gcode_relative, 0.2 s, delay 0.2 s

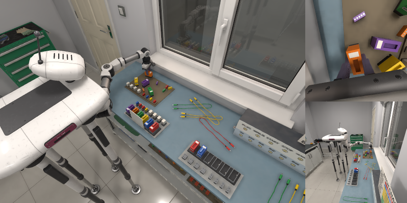R 851 208 87, 1 0 -100, -97 -23 -1, 29. Base. Camera 6 -773 1127, 43 51 -75, 67 -73 -10

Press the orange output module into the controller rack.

G91 G1 X-22.7 Y-50.0 Z16.8 A-0.3 B0.2 C4.9 S0.0
